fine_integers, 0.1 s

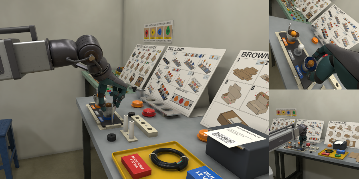R 621 229 61, -3 7 -100, 68 73 3, 45, tips 14 16 122, 24 78 123, 6 74 123, -8 28 64, -17 31 56. Base. Camera 638 -459 282, 10 97 -23, 100 -9 3
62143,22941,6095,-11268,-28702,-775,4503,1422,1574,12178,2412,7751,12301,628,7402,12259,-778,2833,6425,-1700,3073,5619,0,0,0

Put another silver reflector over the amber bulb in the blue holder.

62164,22978,6144,-11265,-28705,-772,4644,1375,1529,12178,2393,7816,12292,628,7453,12229,-834,2833,6373,-1641,3115,5764,-20,12,2
